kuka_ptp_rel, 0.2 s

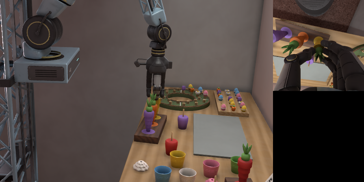R joints 3 30 15 130 -19 22 -63, 534 85 144, 0 1 -100, -1 100 1, 20, tips 0 -21 175, 30 15 176, 0 23 178, -30 14 176. Torso joints 582. Base. Camera 416 -1494 636, 2 96 -29, 100 -1 3

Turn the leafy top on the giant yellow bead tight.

PTP_REL {A1 -4.63, A2 -0.37, A3 -5.26, A4 -0.06, A5 7.50, A6 -0.63, A7 16.11}
GRIP(5.9)
